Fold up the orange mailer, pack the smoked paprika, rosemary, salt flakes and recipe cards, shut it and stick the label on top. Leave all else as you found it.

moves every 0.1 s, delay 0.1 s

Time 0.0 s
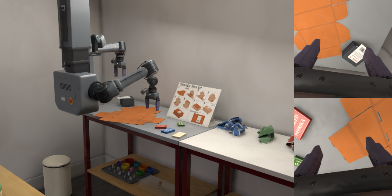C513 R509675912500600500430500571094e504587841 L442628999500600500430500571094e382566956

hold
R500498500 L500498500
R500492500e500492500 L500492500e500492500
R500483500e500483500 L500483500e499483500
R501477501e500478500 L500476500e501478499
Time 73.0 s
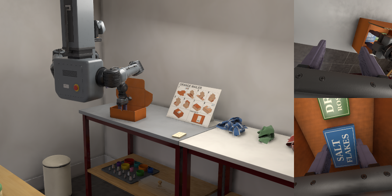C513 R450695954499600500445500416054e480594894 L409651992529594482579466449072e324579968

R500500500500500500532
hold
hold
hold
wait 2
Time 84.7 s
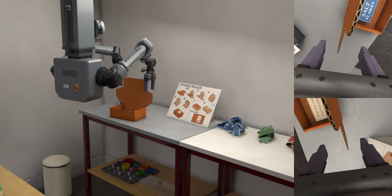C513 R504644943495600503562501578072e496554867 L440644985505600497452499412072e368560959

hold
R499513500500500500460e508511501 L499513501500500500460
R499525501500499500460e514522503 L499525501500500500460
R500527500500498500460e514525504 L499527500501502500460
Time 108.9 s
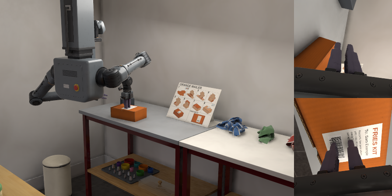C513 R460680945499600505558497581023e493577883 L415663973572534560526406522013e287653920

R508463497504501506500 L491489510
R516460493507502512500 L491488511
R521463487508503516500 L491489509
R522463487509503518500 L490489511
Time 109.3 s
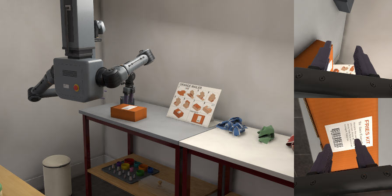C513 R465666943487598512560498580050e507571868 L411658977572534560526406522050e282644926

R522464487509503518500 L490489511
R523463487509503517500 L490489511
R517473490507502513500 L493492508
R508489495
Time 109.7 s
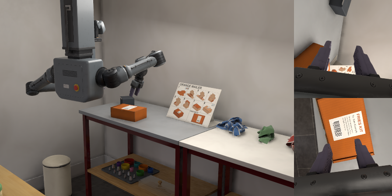C513 R475650937464590526564503577050e520573846 L407654982572534560526406522050e279634929

hold
hold
hold
hold
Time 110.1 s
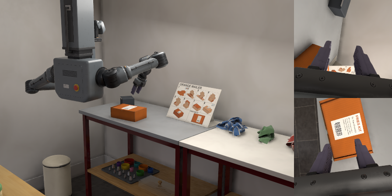C513 R475648936461588527564504577050e521573845 L407653982572534560526406522050e279634929

hold
L500500501
hold
hold
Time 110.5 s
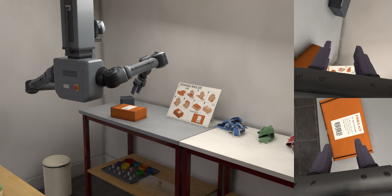C513 R475648936461588527564504577050e521573845 L407653982572534560526406522050e279634929

hold
hold
hold
hold
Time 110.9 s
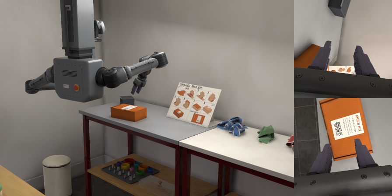C513 R475649936461588527564504577050e521573845 L407653982572534560526406522050e279634929

done
